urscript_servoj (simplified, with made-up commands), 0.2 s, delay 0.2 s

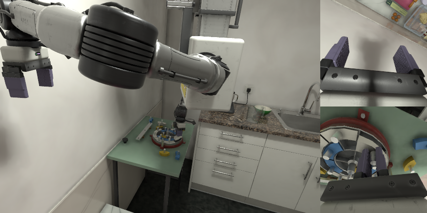R joints -31 69 -52 122 6 -50 59, 44 -357 913, 0 0 -100, -24 97 0, 13. L joints 114 57 -101 95 103 -98 38, 525 358 1427, 0 0 -100, 0 100 0, 94. Torso joints 604. Base. Camera 183 814 1572, 1 -93 -36, -100 -3 6
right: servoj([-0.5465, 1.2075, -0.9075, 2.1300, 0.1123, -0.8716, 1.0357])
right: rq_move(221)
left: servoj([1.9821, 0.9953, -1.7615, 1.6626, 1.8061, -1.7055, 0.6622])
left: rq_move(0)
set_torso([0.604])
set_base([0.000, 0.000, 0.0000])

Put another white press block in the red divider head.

right: servoj([-0.5213, 1.1474, -0.9183, 2.0402, 0.1184, -0.8386, 0.9973])
right: rq_move(255)
set_base([0.000, 0.000, -0.0003])
